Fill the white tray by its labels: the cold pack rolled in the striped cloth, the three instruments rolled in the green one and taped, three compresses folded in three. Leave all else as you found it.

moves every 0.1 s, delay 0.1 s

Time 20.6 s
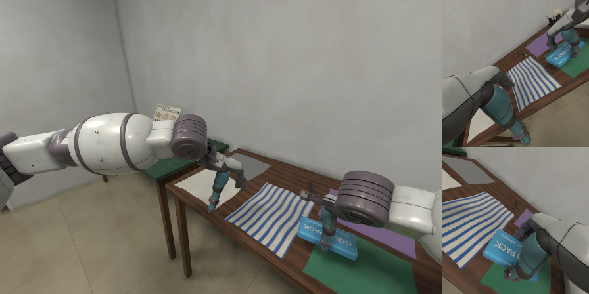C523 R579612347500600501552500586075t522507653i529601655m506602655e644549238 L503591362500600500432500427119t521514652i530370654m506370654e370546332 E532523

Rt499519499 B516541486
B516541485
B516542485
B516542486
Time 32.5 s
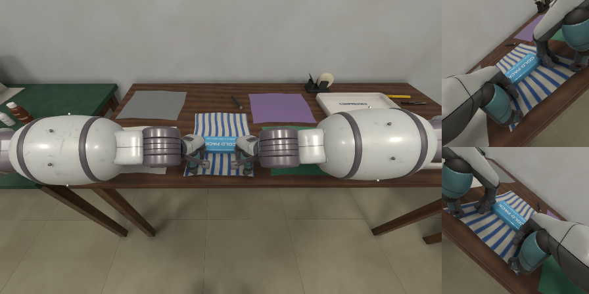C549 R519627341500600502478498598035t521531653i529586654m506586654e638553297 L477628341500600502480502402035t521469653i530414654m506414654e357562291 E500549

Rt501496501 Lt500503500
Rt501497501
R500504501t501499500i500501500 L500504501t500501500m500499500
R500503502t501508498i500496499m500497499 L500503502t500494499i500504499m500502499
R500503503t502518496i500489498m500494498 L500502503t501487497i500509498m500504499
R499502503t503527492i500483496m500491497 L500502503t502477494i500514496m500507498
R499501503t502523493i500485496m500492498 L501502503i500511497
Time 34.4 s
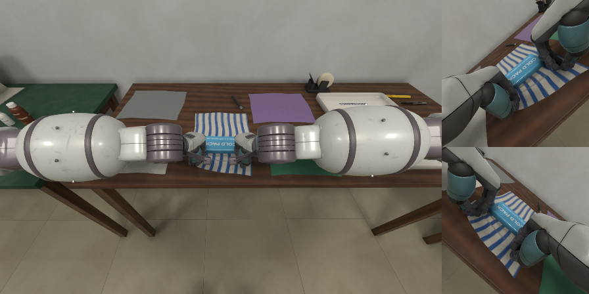C549 R518628345500600502478498598000t522552651i530567653m506570653e636553298 L477628344500600502480502402000t522443648i529430652m506433651e358562292 E500549

Ri499486494 Lt502486494i500515494
Rt500490504i499503502m500504503 L500500500m500503499
Rt500493504i500500502m499501503
Rt500496504 Lt502485494
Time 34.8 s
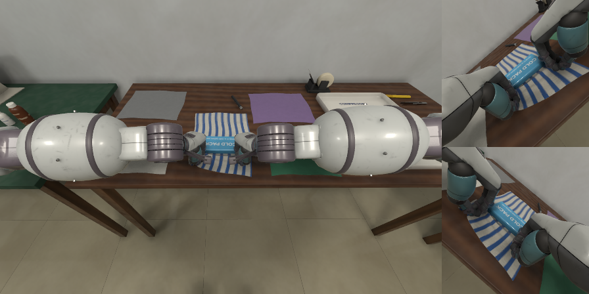C549 R518628345500600502478498598000t522555649i530567653m506565651e636553298 L477628344500600502480502402000t522443648i529431653m506433651e359562292 E500549

Rt500501502i500497501m500497501
Rt500502501i500495500m500496500
Rt500504500i500494499m500495500 Li500516494
Rt500505498m500499499 Lm501503499
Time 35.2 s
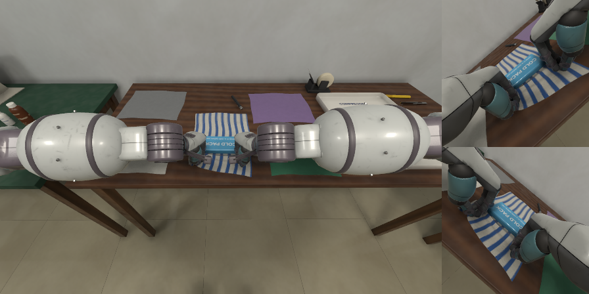C549 R518627345500600502478498598000t521552654i530566656m506565654e636553298 L477628345500600503480502402000t522443649i529431653m506434651e359562292 E500549

R500502500t502517494i499487495m501496498 Lt503485493
R500501500t503526489i498481492m501493496 Lt503484493
R500499500t503522491i498484493m501494497 Lm500504499
R501496499t502512496i500491496m500497499 Lt502484493
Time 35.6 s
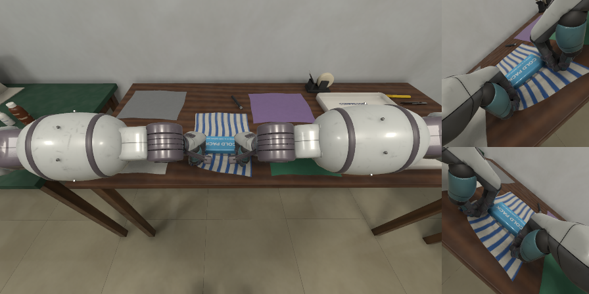C549 R518627345500600502478498598000t521554653i530565655m506562654e636553298 L477628344500600503480502402000t522443649i529431653m506434652e359562292 E500549

R501494498t502498499i502500499m500504500 Li500516494
R500494497t501494500i501503500m500505501 Lt502483493
R500496497501500500500t501495500i500501499 Li500517493
R501497496t500496501i500501500m500503501 Lm500504498
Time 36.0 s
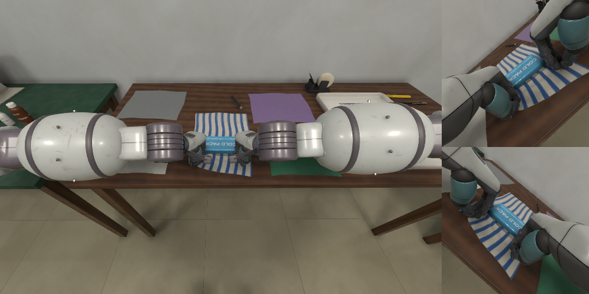C549 R518625344500600502478498598000t521550653i530568655m506566654e637552298 L477628345500600503480502402000t522443649i530431654m506435652e359562292 E500549

R502499494502500500500t500496500i500503499m500504500
R501499493502500500500t500496500i500504500 Lt502483492
R501501494502500500500m500504500
R501502495502500500500t500497500i500503500
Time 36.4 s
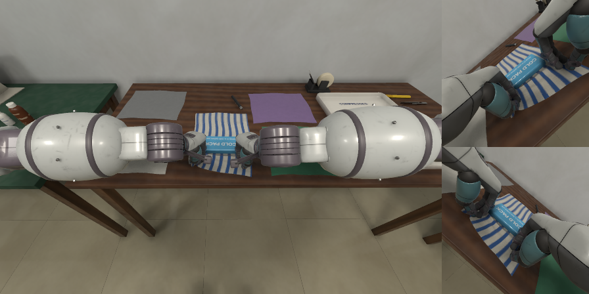C549 R518624342500600505478495598004t521546653i530570654m506570654e638552297 L477628345500600503480502402000t522443649i531431654m506436651e359562292 E500549

R500504496502500500500t500496500i500503500m500504500
R500504497502500500500t500493500i500506500m500507500
R500505499502500500500t500491500i500509500m500509500
R500506500t500490500i500511500m500511500
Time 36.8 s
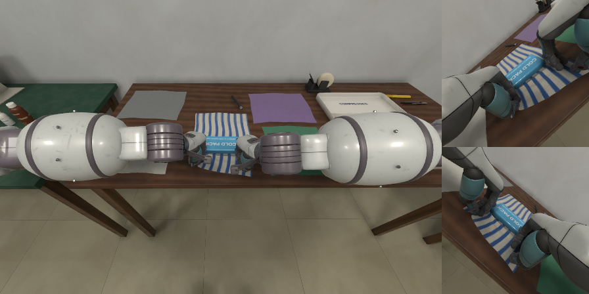C549 R519626341500600508478492597015t521540653i530575654m506576654e638554296 L477628344500600503480502402000t522443649i531432654m506436651e359562292 E500549

R500506500t500490500i500510500m500510500
R500504500
Rt501492501
Rt501492501
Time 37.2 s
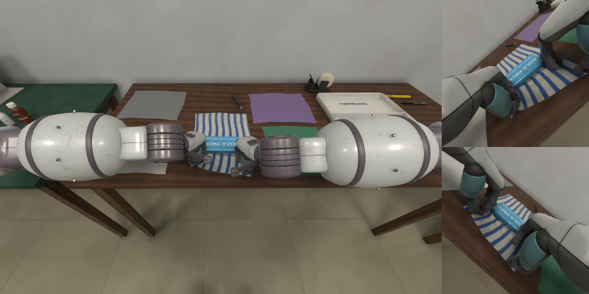C549 R519627341500600509478492597032t521534652i530586654m506587654e638555296 L477628345500600503480502402000t522443649i531431654m506436651e359562292 E500549

Rt501491501
Rt501491501
Rt501491502
Rt501491502
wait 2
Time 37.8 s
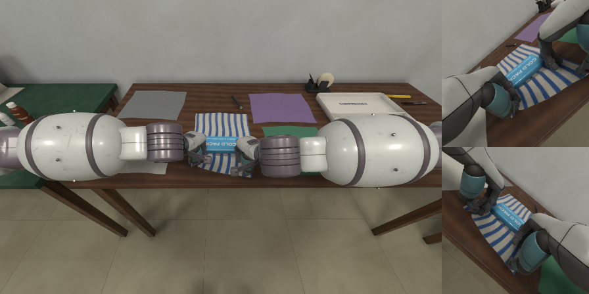C549 R519627341500600508478492597037t521529653i530587654m506587654e638555296 L477628345500600503480502402000t522443649i531431654m506436651e359562292 E500549

Rt501492501
hold
R500505500t500500501i500498500m500498500
R500505501t500505500i500497500
R500505502t500500501i500500501m500499500
R500506503t500503500i500498500m500497500
R500506504t500505500i500495500m500495500
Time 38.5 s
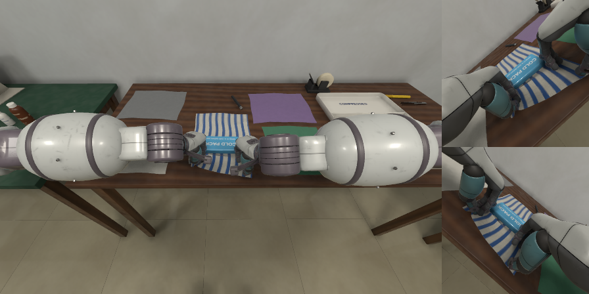C549 R518627341500600508478492597036t521529654i530585655m506586654e638555296 L477628345500600503480503402000t522443649i531431654m506436651e359562292 E500549

R500506504t500503500
R500506504t500501500i500495500m500495500
R500506503t501506499i500498500m500499500
R500506504t502514497i500494498m500497499
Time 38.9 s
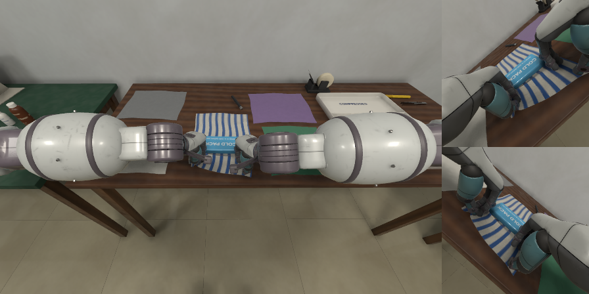C549 R518627342500600508478492597029t521530654i530580655m506580654e638554297 L477628345500600503480502402000t522443649i531431654m506436651e359562292 E500549

R500506504t501504500i500498500m500498500
R500505504t500503500i500497500m500496500
R500504503t500500501i500499501m500496500
R500504503t500504501i500496500m500496500
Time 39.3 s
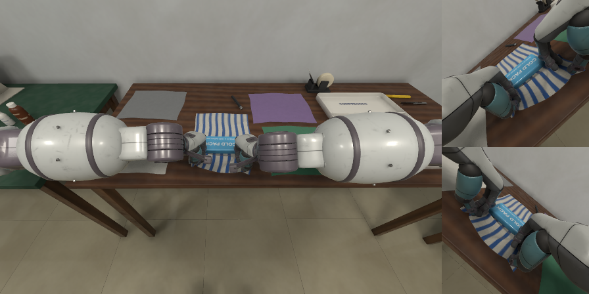C549 R518627343500600508478492597018t521538652i530576654m506577654e637555297 L477628345500600503480502402000t522443649i531431654m506436651e359562292 E500549

R500504503t500508500i500496500m500496500e498498502
R500505504t500504500i500496500m500496500
R500505504t500504500i500496500m500496500
R500504503t500503500i500496500m500496500
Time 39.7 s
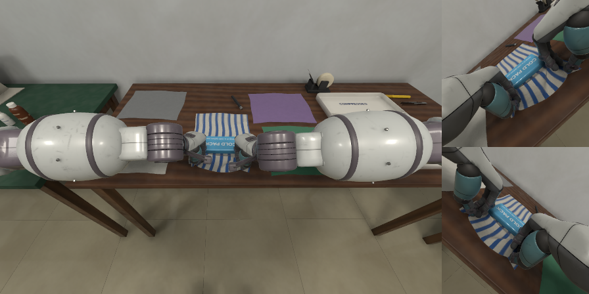C549 R518627344500600508478492597009t521543653i530572654m506572654e637554298 L477628345500600503480502402000t522443649i531431654m506436651e359562292 E500549

Ri500495500m500496500
Rt501503500i500495500m500496500
Rt501503500i500495500m500496500
Rt501503501i500495500m500496500
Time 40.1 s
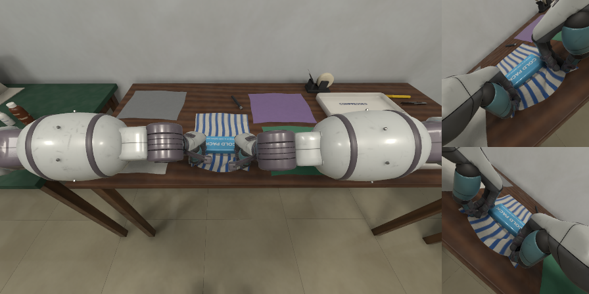C549 R517627345500600508478492597000t521546653i530566655m506567654e637554298 L477628345500600503480502402000t522443649i531432654m506436651e359562292 E500549

Ri500495499m500496500
Rt501503500i500496499m500495500
Rt501505500
Rt501506500
